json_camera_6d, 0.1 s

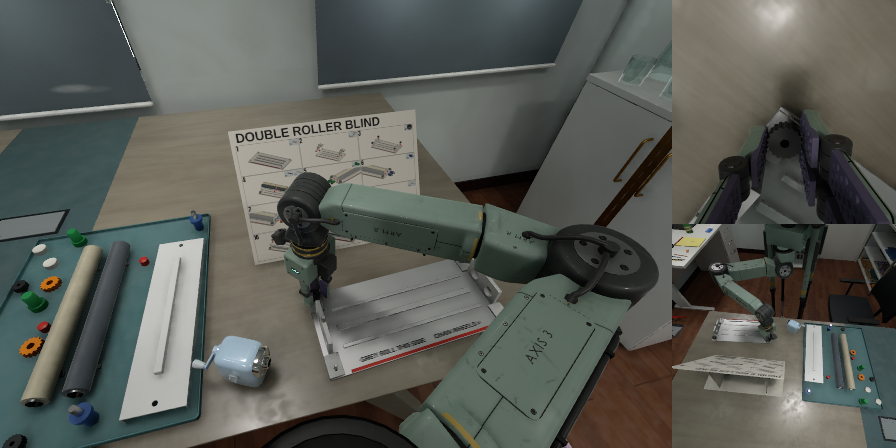R -45 141 659, 0 71 71, 58 -58 58, 25. Base. Head 2 45. Camera 1349, 0 -71 -70
{"arm": {"position": [-0.045, 0.141, 0.659], "rotation": [-0.815, -0.407, 0.411, 0.579, -0.576, 0.577], "gripper": 0.025}, "base": [0.000, 0.000, 0.000], "head": [0.031, 0.780]}

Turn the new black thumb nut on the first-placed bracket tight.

{"arm": {"position": [-0.045, 0.141, 0.659], "rotation": [-0.417, -0.640, 0.646, 0.909, -0.295, 0.294], "gripper": 0.016}, "base": [0.000, 0.000, 0.000], "head": [0.033, 0.781]}
